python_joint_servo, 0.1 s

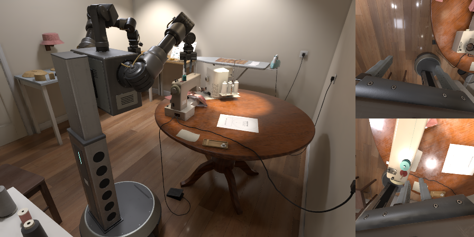R joints 124 -4 -126 63 -72 47 -72, 607 -68 1113, 0 0 -100, 71 -70 0, 22. L joints 140 42 -135 101 -75 33 140, 501 390 1112, 0 0 -100, 0 -100 0, 110. Torso joints 722. Base. Camera -448 -986 1448, 64 62 -45, 69 -72 0
right.servo_j([2.160, -0.063, -2.193, 1.106, -1.256, 0.815, -1.249])
right.gripper.move(0.022)
left.servo_j([2.435, 0.728, -2.355, 1.770, -1.318, 0.567, 2.437])
left.gripper.move(0.110)
torso.move(0.722)
base.move(0.000, 0.000, 0.000)

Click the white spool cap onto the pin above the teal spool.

right.servo_j([2.178, 0.117, -2.142, 1.349, -1.235, 0.693, -1.265])
left.servo_j([2.436, 0.730, -2.357, 1.770, -1.318, 0.567, 2.433])
